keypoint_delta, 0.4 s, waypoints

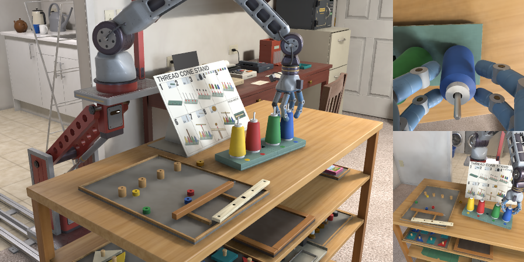R 325 446 1501, 0 100 -1, 76 1 65, 38, tips 19 -27 146, 18 27 146, -18 26 146, -18 -27 146. Base. Camera 564, 0 32 95, 100 0 0

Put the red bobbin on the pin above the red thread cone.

R500493500495500496505500504t500497501i500504501m500504501r500497501 B500500500
